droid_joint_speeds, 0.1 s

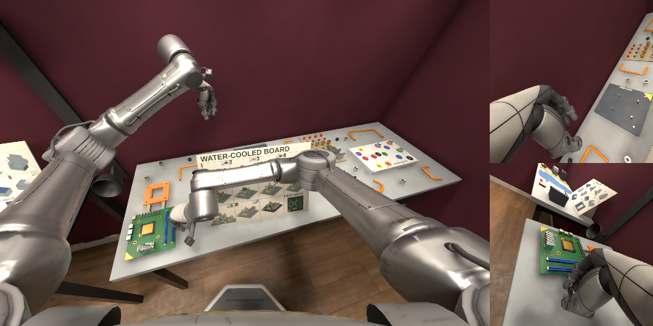R joints 66 11 -81 98 -136 56 -143, 377 220 840, 0 0 -100, 34 94 0, 14, tips 16 32 134, 26 61 136, 7 65 135, -11 43 71. L joints 66 40 -40 99 58 -94 47, 717 139 1113, -16 -2 -99, -97 21 15, 29, tips 15 -28 134, 26 -73 136, 7 -73 136, -11 -43 71. Torso joints 761. Base. Camera 136 1 1459, 68 -1 -73, -1 -100 0

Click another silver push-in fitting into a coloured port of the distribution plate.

[0.16, 0.23, 0.31, 0.53, -0.01, 0.57, 0.54, 1.00, 0.007, 0.052, -0.008, 0.000, 0.000, 0.000, 0.000, -0.018, 0.004, 0.000, 0.010, -0.001, -0.01, 0.00, 0.00, 0.00, -0.01, 0.00, 0.00, 0.72, 0.000, 0.000, 0.000, 0.000, 0.000, 0.000, 0.000, 0.000, 0.000, 0.000, 0.000, 0.000, 0.004, 0.000, 0.000, 0.00]
